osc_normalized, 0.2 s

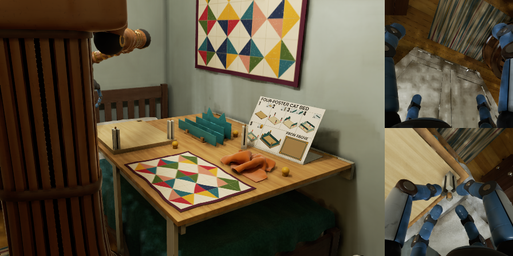R 738 -82 167, 0 -1 -100, 94 35 0, 46, tips 0 -32 179, 33 0 179, 0 33 179, -33 0 179. L 664 328 39, 0 0 -100, 0 -100 0, 195, tips 0 110 179, 110 0 179, 0 -110 179, -110 0 179. Base. Camera -1393 -290 645, 94 -20 -29, -20 -98 2

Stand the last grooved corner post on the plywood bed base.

[-0.061, -0.116, 0.203, 0.001, -0.003, -0.014, 0.53, 0.000, 0.000, 0.000, 0.000, 0.000, 0.000, 0.000, 0.000, 0.000, 0.000, 0.000, 0.000, 0.000, 0.002, -0.001, 0.000, 0.000, 0.000, -1.00, 0.000, 0.000, 0.000, 0.000, 0.000, 0.000, 0.000, 0.000, 0.000, 0.000, 0.000, 0.000, 0.000, 0.000, 0.000]
